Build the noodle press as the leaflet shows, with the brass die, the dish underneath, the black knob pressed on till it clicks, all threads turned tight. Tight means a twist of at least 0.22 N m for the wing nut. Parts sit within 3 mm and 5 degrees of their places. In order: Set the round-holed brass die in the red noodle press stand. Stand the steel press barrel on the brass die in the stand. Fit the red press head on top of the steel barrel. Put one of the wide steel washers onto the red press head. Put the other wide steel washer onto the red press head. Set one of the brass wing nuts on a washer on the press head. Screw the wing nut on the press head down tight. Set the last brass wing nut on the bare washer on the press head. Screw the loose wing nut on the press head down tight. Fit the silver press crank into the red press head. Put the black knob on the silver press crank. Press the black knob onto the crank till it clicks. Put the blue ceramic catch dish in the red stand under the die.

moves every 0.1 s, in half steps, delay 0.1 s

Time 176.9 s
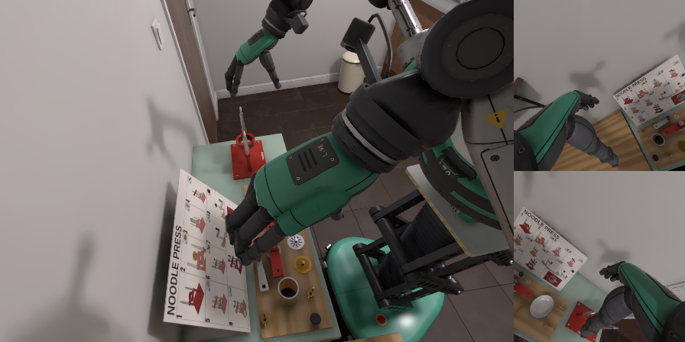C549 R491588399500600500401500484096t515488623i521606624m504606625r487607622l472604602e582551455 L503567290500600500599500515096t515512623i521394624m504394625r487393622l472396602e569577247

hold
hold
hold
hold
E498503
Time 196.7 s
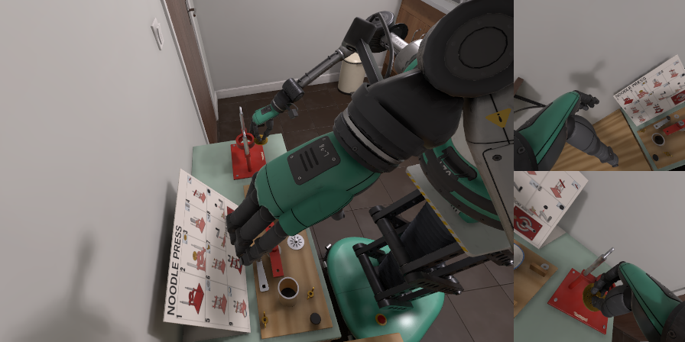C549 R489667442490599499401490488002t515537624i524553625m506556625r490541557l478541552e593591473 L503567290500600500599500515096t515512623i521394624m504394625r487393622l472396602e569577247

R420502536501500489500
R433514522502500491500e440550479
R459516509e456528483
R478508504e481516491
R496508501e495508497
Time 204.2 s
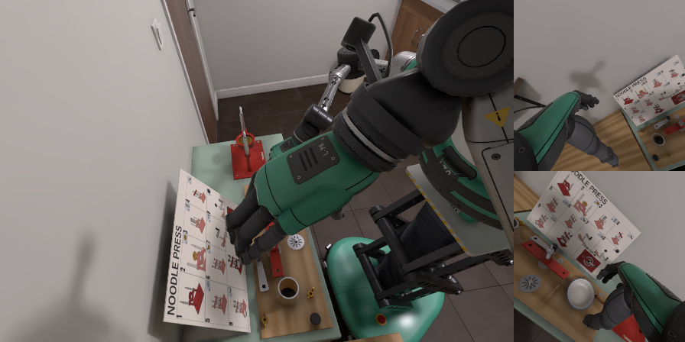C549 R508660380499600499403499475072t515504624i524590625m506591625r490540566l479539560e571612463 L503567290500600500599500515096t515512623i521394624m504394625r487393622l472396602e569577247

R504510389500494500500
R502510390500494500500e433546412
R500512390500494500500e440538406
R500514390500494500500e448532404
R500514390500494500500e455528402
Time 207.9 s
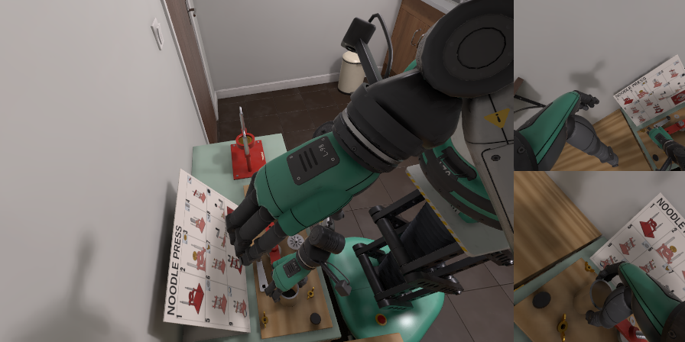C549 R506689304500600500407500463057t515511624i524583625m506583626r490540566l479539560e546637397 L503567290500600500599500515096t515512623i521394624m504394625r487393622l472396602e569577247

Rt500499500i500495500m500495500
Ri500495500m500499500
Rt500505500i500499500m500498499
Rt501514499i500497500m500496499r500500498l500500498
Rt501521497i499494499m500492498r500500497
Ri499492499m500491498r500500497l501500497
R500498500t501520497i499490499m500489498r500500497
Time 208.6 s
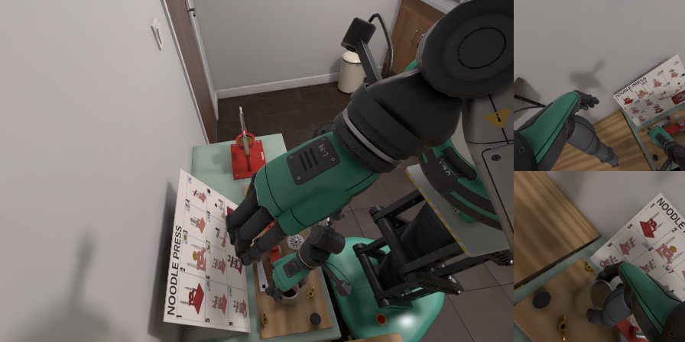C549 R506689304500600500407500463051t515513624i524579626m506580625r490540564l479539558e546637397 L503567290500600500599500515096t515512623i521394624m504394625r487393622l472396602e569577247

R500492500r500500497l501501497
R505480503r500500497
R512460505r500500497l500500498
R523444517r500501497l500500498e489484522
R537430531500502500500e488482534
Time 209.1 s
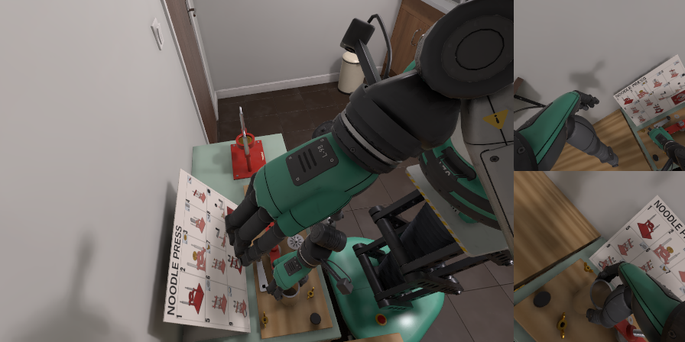C549 R507686305500600500407500463051t515513624i524579626m506579626r490540559l479540554e546637398 L503567290500600500599500515096t515512623i521394624m504394625r487393622l472396602e569577247

R541428551e491486550
R539432570500504500500r500501498l500501499e496488563
R529438585502506499500e499486575
R521444594e505482581
R512450598502504499500r499501499l500501499e511480586
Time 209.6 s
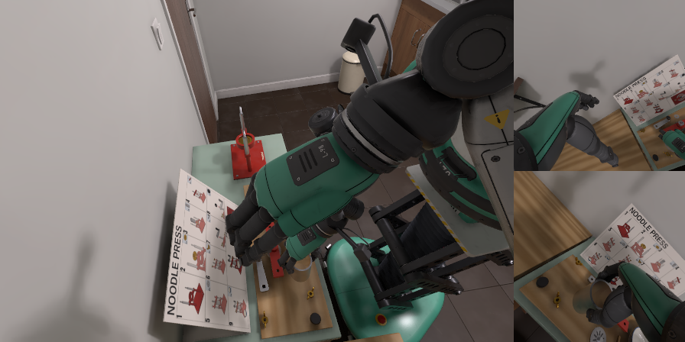C549 R515669318500600499406499465051t515513624i524578626m506579626r490542556l478541552e544633412 L503567290500600500599500515096t515512623i521394624m504394625r487393622l472396602e569577247

R506456602502506499500e516478593
R501460605501506498500e523474595
R497464606501506498500e530470596
R491466606e538466595
R488470604500504500500e546462593
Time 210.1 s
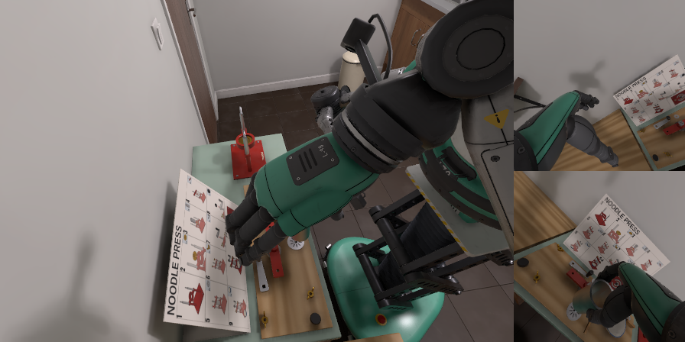C549 R517659343500600500405500470051t515513624i524578626m506579626r490543556l478542551e549628435 L503567290500600500599500515096t515512623i521394624m504394625r487393622l472396602e569577247

R487470605500506500500e553454591
R485472607502506499500e559446588
R481474608502504499500
R479478607502504499500
R476478606500506500500
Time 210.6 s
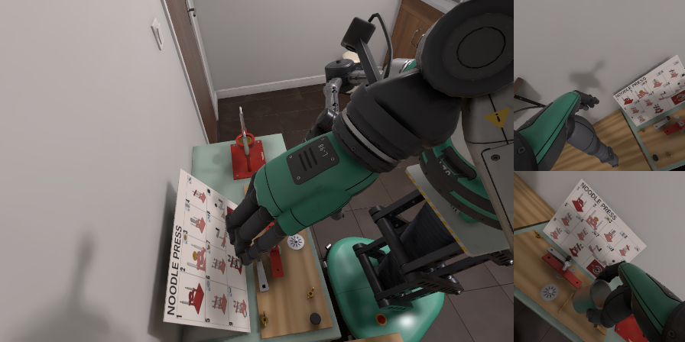C549 R513652370500600500404500473051t515513624i524578626m506579626r490543556l478542551e564616457 L503567290500600500599500515096t515512623i521394624m504394625r487393622l472396602e569577247

R476480606499506498500
R472482607500506500500
R472484605500506500500
R470486603
R467488602502504499500
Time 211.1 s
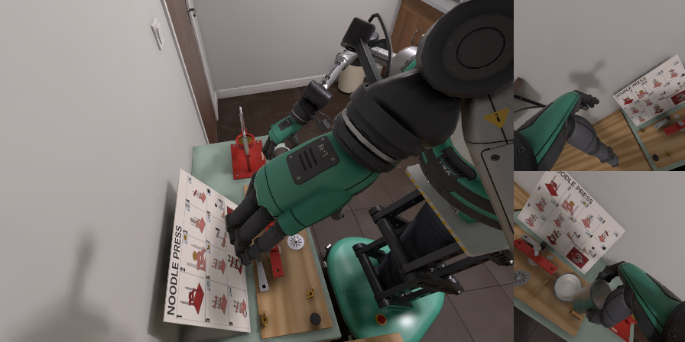C549 R507648396500600500402500478051t515513624i524578626m506579626r490543556l478542551e582600471 L503567290500600500599500515096t515512623i521394624m504394625r487393622l472396602e569577247

R463490601502506499500
R461492601500506500500
R457494603500506500500
R454498599500506500500
R450502594
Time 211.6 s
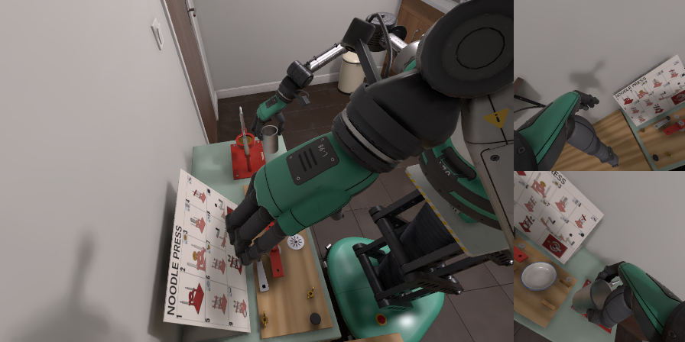C549 R498646422500600500402500482051t515513624i524578626m506579626r490543556l478542551e593590473 L503567290500600500599500515096t515512623i521394624m504394625r487393622l472396602e569577247

R444506593500504500500
R438512585501506502500
R430520572501506502500
R430528556
R436534538502502499500
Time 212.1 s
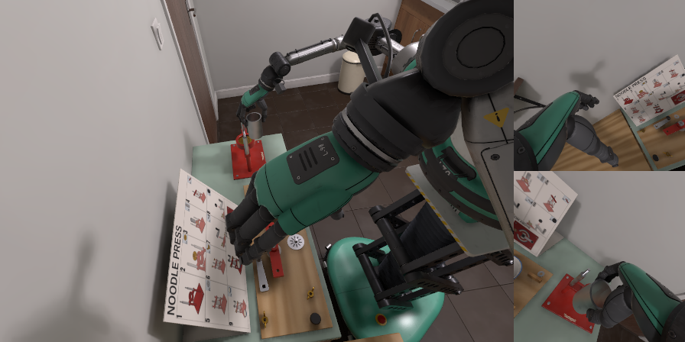C549 R483649444500600499401500487051t515513624i524578626m506579626r490543556l478542551e588595472 L503567290500600500599500515096t515512623i521394624m504394625r487393622l472396602e569577247

R453532519
R474522505
R490508501
R499500498
hold
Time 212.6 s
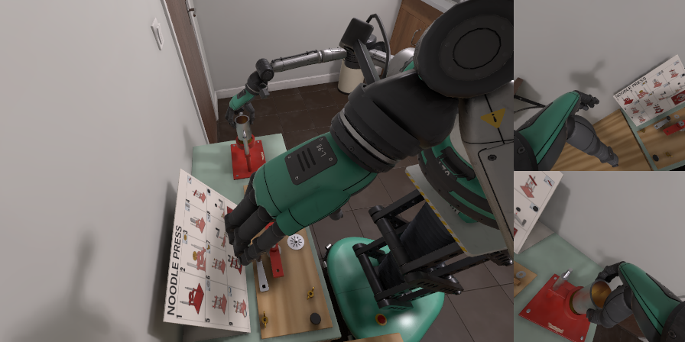C549 R472656450501600500401501487051t515513624i524578626m506579626r490543556l478542551e579603469 L503567290500600500599500515096t515512623i521394624m504394625r487393622l472396602e569577248

hold
hold
hold
R500498500
R502500499
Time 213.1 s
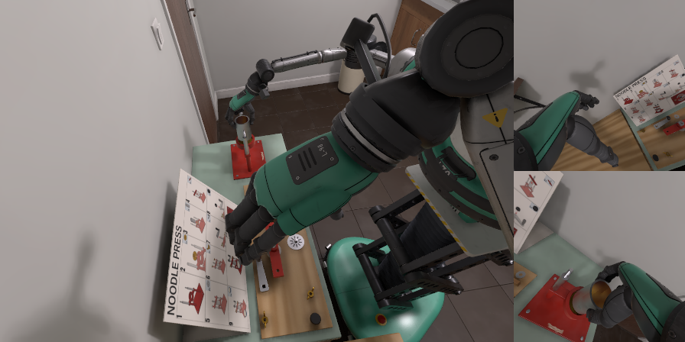C549 R472656450500600500401500487051t515513624i524578626m506579626r490543556l478542551e579603469 L503567290500600500599500515096t515512623i521394624m504394625r487393622l472396602e569577248

R501502498
R501506498
R499508498
R499510498
R501508498
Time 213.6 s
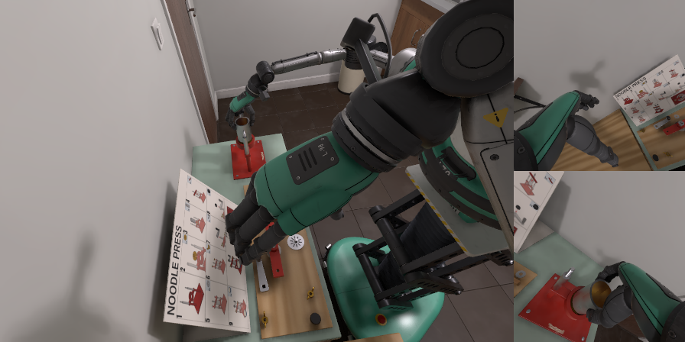C549 R472658450500600500401500487051t515513624i524578626m506579626r490543556l478542551e579604469 L503567290500600500599500515096t515512623i521394624m504394625r487393622l472396602e569577248

R502508499
R502508499
R500510500
R500510500
R500508500
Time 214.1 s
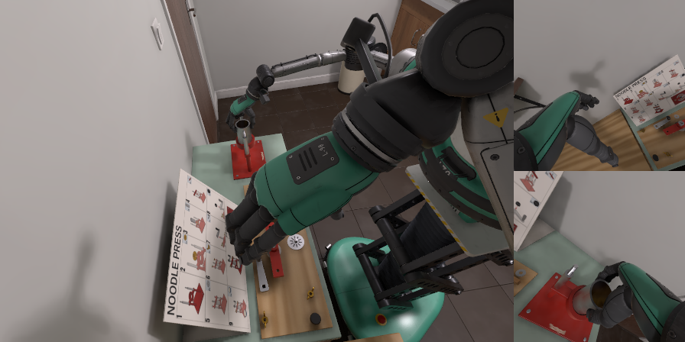C549 R472661449500600500401500487051t515513624i524578626m506579626r490543556l478542551e579604469 L503567290500600500599500515096t515512623i521394624m504394625r487393622l472396602e569577248

R502508499
R502510499
R502512499
R500498500
hold
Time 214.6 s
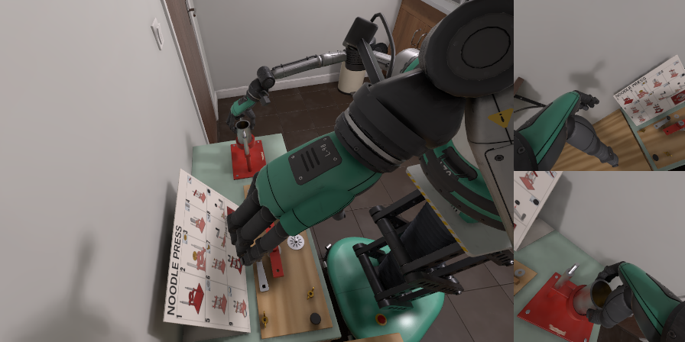C549 R472662450499600500401499488051t515513624i524578626m506579625r490543556l478542551e579605469 L504567290500600500599500515096t515512623i521394624m504394625r487393622l472396602e569577248

hold
hold
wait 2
R502500499t500513499i499494499m500493499
Rt500503500i500498500m500498500
Rt500499500i500501500m500501500
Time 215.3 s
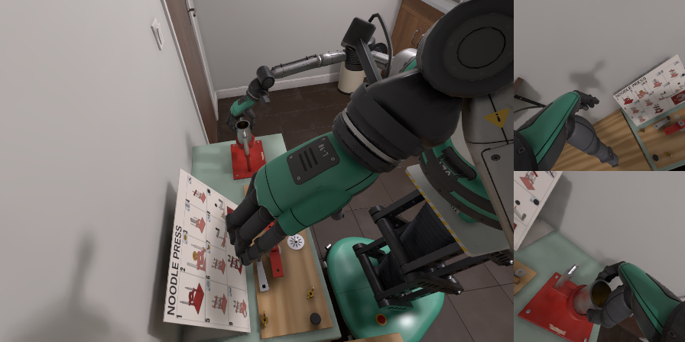C549 R472662449500600500401500487051t515513624i524579626m506579626r490543556l478542551e579605469 L503567290500600500599500515096t515512623i521394624m504394625r487393622l472396602e569577248

Rt500499500i500502500m500501500
Rt500499500i500502500m500502500
Rt500498500i500502500m500502500
Rt500494500i500507500m500507500r500499502l500499501
Rt500493500i500508500m500508500r500498506l501497503
Rt500495500r500499505l501498505
Rm500502500l501499503
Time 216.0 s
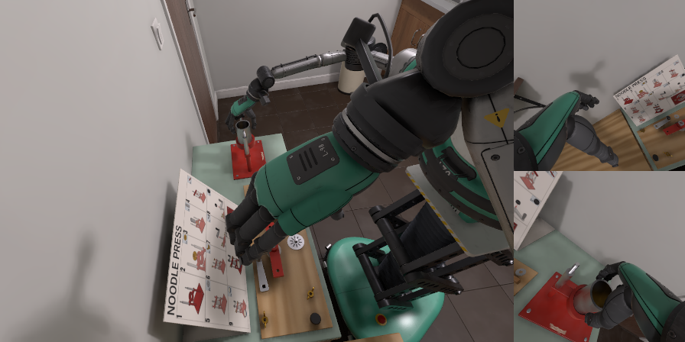C549 R473662449500600500401500487068t515505625i524588626m506589626r490541560l478539553e579605469 L503567290500600500599500515096t515512623i521394624m504394625r487393622l472396602e569577248

R500498500r500500502l500500502
R500492500r500500502l500500502
R500480500r500500502
R500464500r500500502l501500502
R500456500r500500502
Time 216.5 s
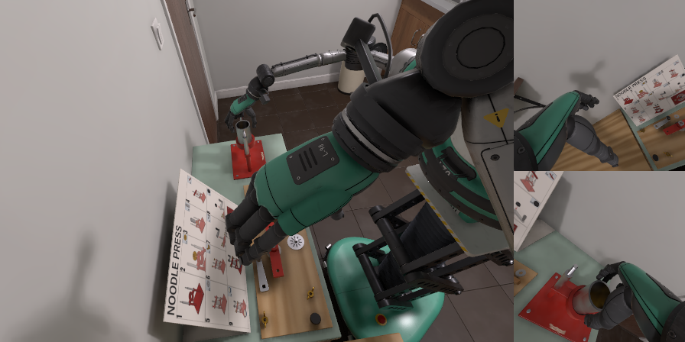C549 R473660449500600500401500487071t515504625i524589626m506590626r490541563l478539557e579604469 L503567290500600500599500515096t515512623i521394624m504394625r487393622l472396602e569577248

R502458499r500500502l501500502
R502468499
R500482500r500499501l500500501
hold
hold
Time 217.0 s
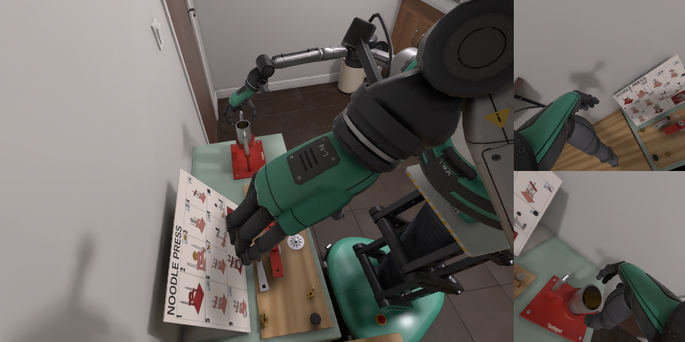C549 R473652450500600500401500487071t515504625i524589626m506590626r490540566l479539559e579603469 L503567290500600500599500515096t515512623i521394624m504394625r487393622l472396602e569577248

hold
R503492487t500503500i500497500m500496500
R507486471500498500500t500509500i500492500m500491500
R512478445t500511500i500489500m500488500
R517478425500496500500t500511500i500489500m500488500
R520484406500494500500t500510500i500490500m500494500
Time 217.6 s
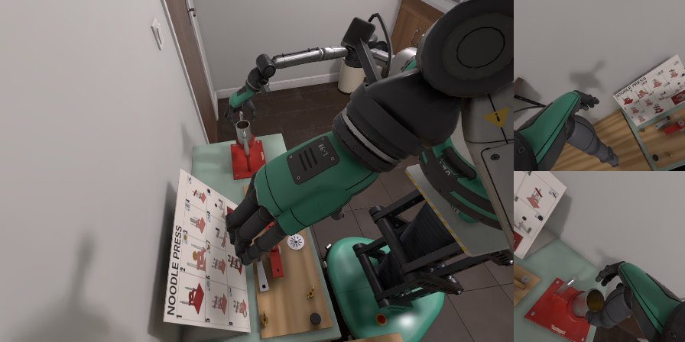C549 R474650444500600500401500487055t515511625i524581626m506581626r490540566l479539560e579602469 L503567290500600500599500515096t515512623i521394624m504394625r487393622l472396602e569577248

R523492399500492500500t500508500i500494500m500494500
R524498394500492500500t500503500
R524502396500492500500i500498499m500498499
R524506394500492500500t500501500i500499500
R524508394498494501500
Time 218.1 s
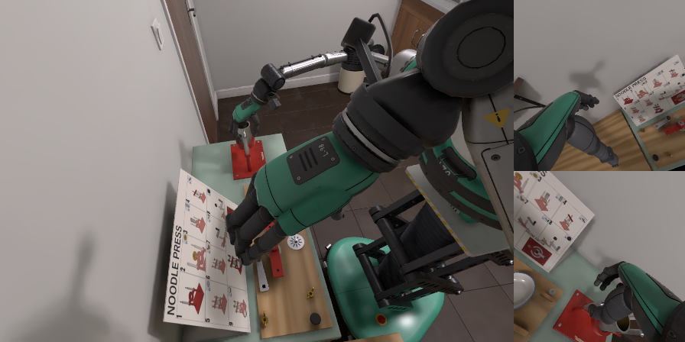C549 R479648419500600501402500481035t515521625i524571625m506571626r490540566l479539560e576605467 L503567290500600500599500515096t515512623i521394624m504394625r487393622l472396602e569577248

R522510395498494501500e465524476
R522512397500492500500
R522514397500492500500
R524516396499492498500
R524516396500492500500
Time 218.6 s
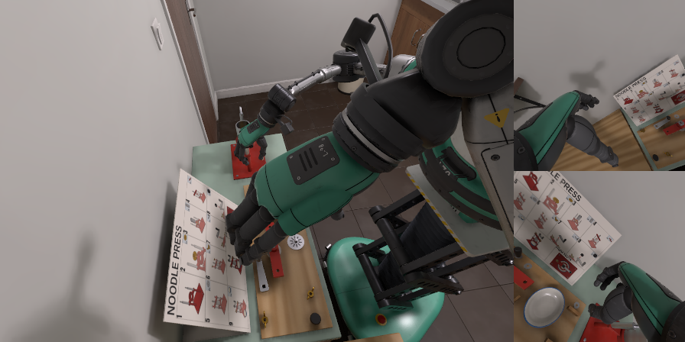C549 R485651393500600500403500475034t515522625i524571626m506572625r490540566l479539560e567612461 L503567290500600500599500515096t515512623i521394624m504394625r487393622l472396602e569577248

R524518396500492500500
R524520396500492500500
R522522397500494500500
R523524399500494500500
R523526399498492501500e465526437
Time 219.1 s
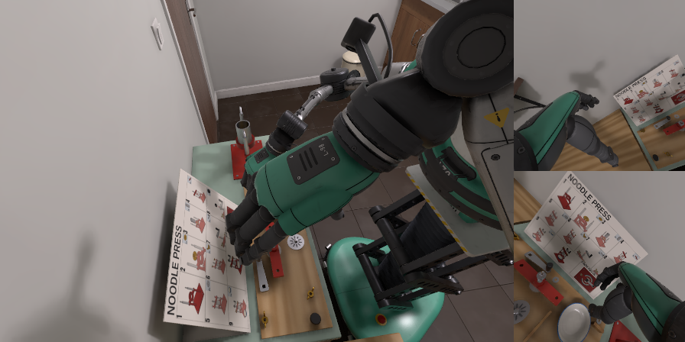C549 R490656367500600500405500468034t515522625i524571626m506572625r490540566l479539560e556622448 L503567290500600500599500515096t515512623i521394624m504394625r487393622l472396602e569577248

R523534401498492501500
R521538408500494500500
R519544423500496500500
R513544441501496502500
R507536465
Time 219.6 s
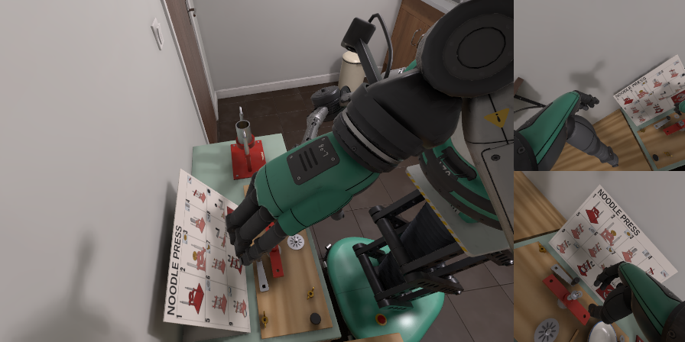C549 R496664343501600500407501463034t515522625i524571626m506572625r490540566l479539560e548629431 L503567290500600500599500515096t515512623i521394624m504394625r487393622l472396602e569577248

R504522484
R501508498498500501500
hold
hold
hold
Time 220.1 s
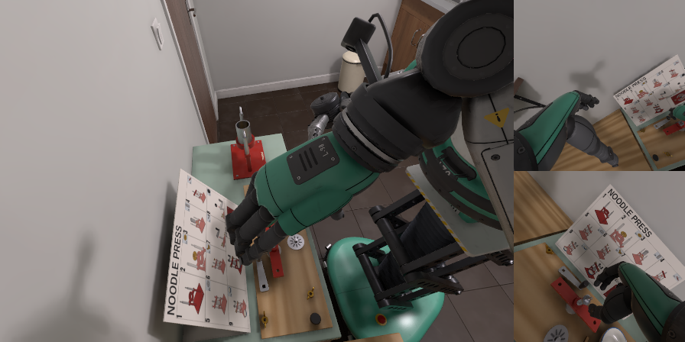C549 R497670338500600500407500462034t515522625i524571626m506572625r490540566l479539560e548632428 L503567290500600500599500515096t515512623i521394624m504394625r487393622l472396602e569577248

hold
R500506500
R502516501
R502532501
R502544499
R502554499
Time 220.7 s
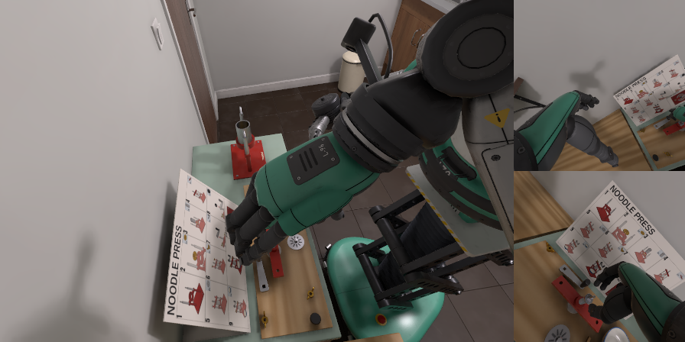C549 R497674339500600500407500462034t515522625i524571626m506572625r490540566l479539560e549633428 L503567290500600500599500515096t515512623i521394624m504394625r487393622l472396602e569577248

R500556500e508512500
R500548500
R500536500
R502520499
R500512500
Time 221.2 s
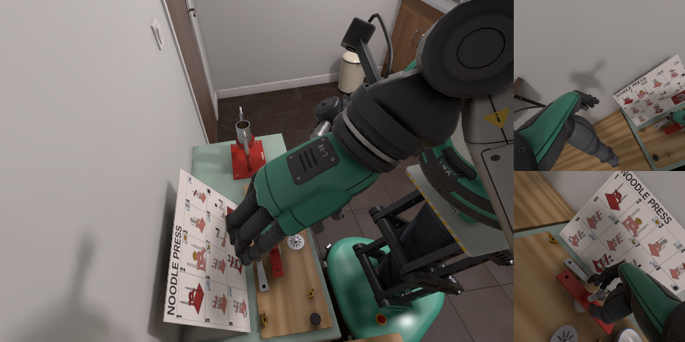C549 R497686338500600500407500462034t515522625i524571626m506572625r490540566l479539560e551636428 L503567290500600500599500515096t515512623i521394624m504394625r487393622l472396602e569577248

hold
hold
hold
Rt500503500i500496500m500498501
Rt500506500i500494500m500496501
Ri500494500m500495500
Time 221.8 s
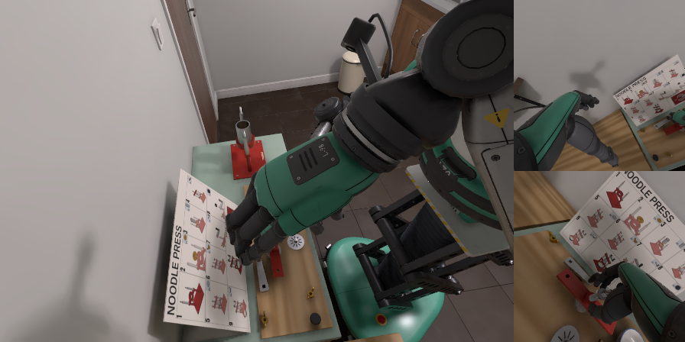C549 R497687338500600500407500462031t515524625i524569626m506571626r490540566l479539560e552637428 L503567290500600500599500515096t515512623i521394624m504394625r487393622l472396602e569577248

Rt500506500i500494500m500494500
Rt500505500i500494500m500494500
Rt500505500i500494500m500495500
Rt500505500i500493500m500494500
Rt500505500i500493500m500494500
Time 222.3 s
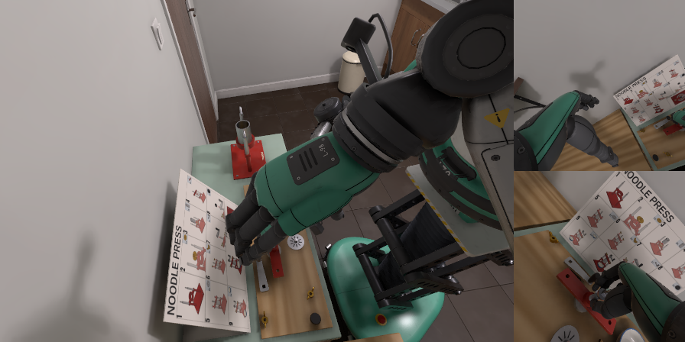C549 R497687338500600500407500462013t515532625i524559626m506562626r490540566l479539560e552637428 L503567290500600500599500515096t515512623i521394624m504394625r487393622l472396602e569577248

Rt500501500i500493500m500494500
Ri500495499m500494499
Rt500507498i499497498m500498498
Rt501515495i498496497m500496497r500500498l500501498
Rt502521493i498494497m500493496r500500497l501500497
